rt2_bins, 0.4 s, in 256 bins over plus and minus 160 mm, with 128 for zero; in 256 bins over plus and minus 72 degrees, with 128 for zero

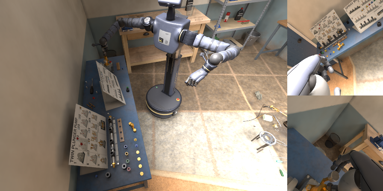R 411 -602 965, 0 0 -100, -50 -87 0, 31, tips 15 24 124, 24 70 125, 6 70 126, -10 41 66, -21 39 59. L 419 460 1154, 0 0 -100, -88 48 0, 23, tips 17 -21 106, 16 -73 108, 6 -44 74, -10 -40 66, -21 -39 60. Base. Camera 1127 666 1860, -46 -44 -77, -66 75 -4

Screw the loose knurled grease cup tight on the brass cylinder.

0 128 128 128 128 128 202 172 128 128 128 128 128 128 128 128 128 128 128 128 128 128 128 128 128 128 128 128 128 194 128 128 128 128 128 128 128 128 128 128 128 128 128 128 128 128 128 128
